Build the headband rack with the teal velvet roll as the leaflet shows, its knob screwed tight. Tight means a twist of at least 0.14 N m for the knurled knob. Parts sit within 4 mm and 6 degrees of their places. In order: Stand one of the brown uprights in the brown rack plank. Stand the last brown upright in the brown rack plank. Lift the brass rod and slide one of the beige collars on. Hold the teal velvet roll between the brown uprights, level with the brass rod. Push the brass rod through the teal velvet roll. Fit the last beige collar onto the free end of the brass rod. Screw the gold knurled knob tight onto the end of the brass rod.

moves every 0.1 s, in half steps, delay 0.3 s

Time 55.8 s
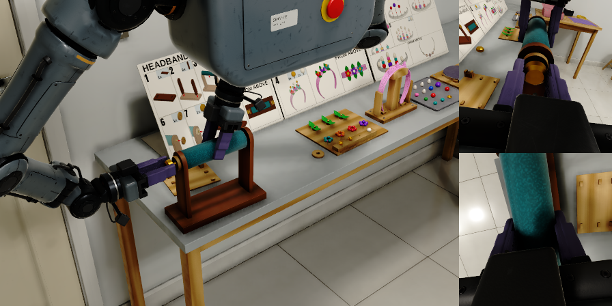C533 R483684534469593480447500585046e576618568 L460681519584501554554501416029e401617429

hold
R500500500500500500518
hold
hold
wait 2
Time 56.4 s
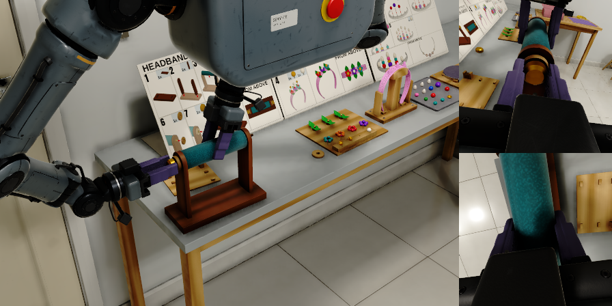C533 R483684534469593480447500585046e576618568 L461681520584500554554501416029e401617430

hold
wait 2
R504488502
R512472507
R528454520502500499500
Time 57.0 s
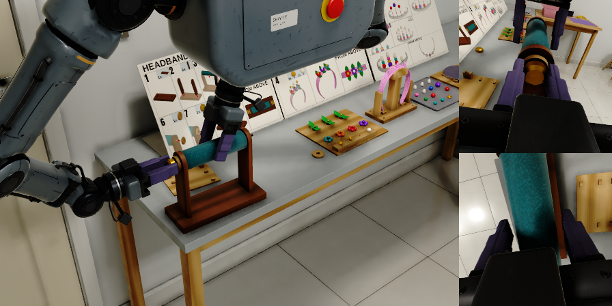C533 R482684534469593480447500585064e576618568 L461681520584500554554501416029e401617430

R545446532502500496500e526452540
R569456550504500492500e544432548
R590478568507500488487e561416546
R598508572506500487500e573426524
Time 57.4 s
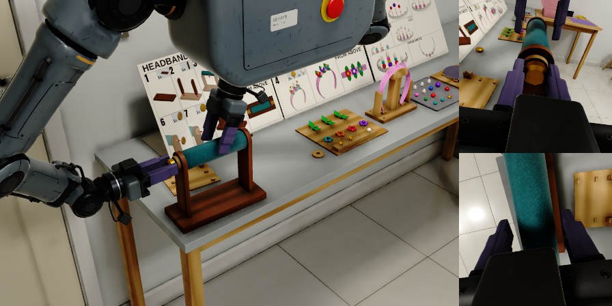C533 R485678536469593481447499585064e578615570 L460681520584500554554501416029e401617430

R596530573506500487500
R593548568507500488500
R590556568508500487500
R589562566508500487500
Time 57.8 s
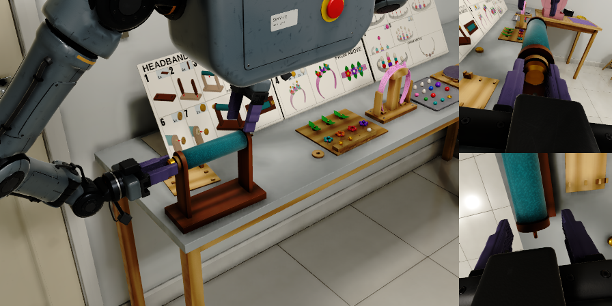C533 R503673549476596485447500585064e591599579 L461681520584500554554501416029e401617430

R586564565508500490500
R585566564508500490500
R585566564507500488500
R585568564507500488500
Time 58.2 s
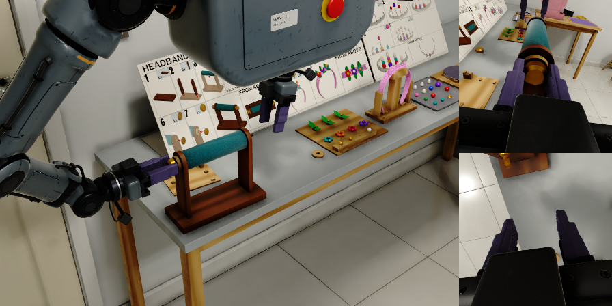C533 R523685564485598490447500585051e604592575 L461681520584500554554501416029e401617430

R584566562508500490500
R575560556508500490500
R564550549506500491500
R544536533504500495500
